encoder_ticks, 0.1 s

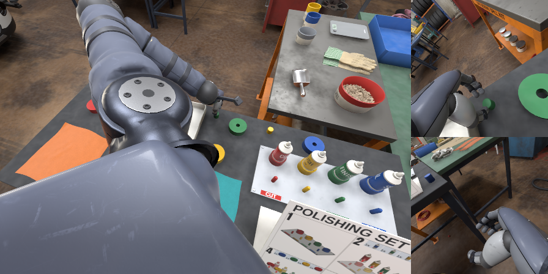R joints -5 53 -11 43 136 -64 -45, 355 -502 780, 0 80 -61, 98 -13 -17, 46, tips 15 16 124, 21 77 125, 4 77 125, -12 78 122, -27 80 109. L joints 75 96 -121 120 18 -55 110, 339 507 896, 0 0 -100, -67 -74 0, 26, tips 16 -29 123, 23 -70 125, 6 -70 124, -10 -40 65, -21 -39 59. Torso joints 800. Base. Head 65 58. Camera 79 62 1497, 22 48 -85, 91 -42 0
1989,2647,1926,2542,3591,1322,1541,46,15,16,124,21,77,125,4,77,125,-12,78,122,-27,80,109,2902,3136,672,3416,2248,1424,3304,26,16,-29,123,23,-70,125,6,-70,124,-10,-40,65,-21,-39,59,800,0,0,2048,2788,2709

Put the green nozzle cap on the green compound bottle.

1989,2647,1926,2542,3591,1322,1541,46,15,16,124,21,78,125,4,77,125,-12,78,122,-27,80,109,2887,3110,655,3394,2221,1434,3345,36,15,-21,125,24,-73,126,6,-73,125,-10,-40,66,-21,-39,59,800,0,0,2048,2788,2708
